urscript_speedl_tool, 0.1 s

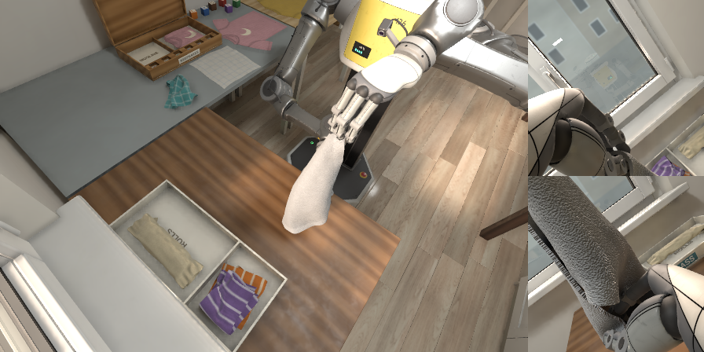R 211 633 351, 30 34 -89, -95 0 -32, 0, tips 18 45 132, 25 60 134, 6 61 134, -11 58 131. L 162 343 342, -29 93 -24, 70 38 60, 0, tips 17 -43 134, 25 -58 135, 6 -58 135, -11 -53 132. Base. Camera 774, 5 83 56, 100 -6 0

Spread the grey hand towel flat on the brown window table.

speedl(in_tool([0.000, 0.000, 0.000, 0.00, 0.00, 0.00]), a=5) # right
rq_move(255) # right
set_thumb([0.001, 0.016, -0.004]) # right
set_index([-0.004, -0.015, -0.006]) # right
set_middle([0.001, -0.015, -0.003]) # right
set_ring([0.000, -0.021, 0.000]) # right
speedl(in_tool([0.000, 0.000, 0.000, 0.00, 0.00, 0.00]), a=5) # left
rq_move(255) # left
set_thumb([0.000, 0.000, 0.000]) # left
set_index([0.000, 0.000, 0.000]) # left
set_middle([0.000, 0.000, 0.000]) # left
set_ring([0.000, 0.000, 0.000]) # left
set_base([0.000, 0.000, 0.00])
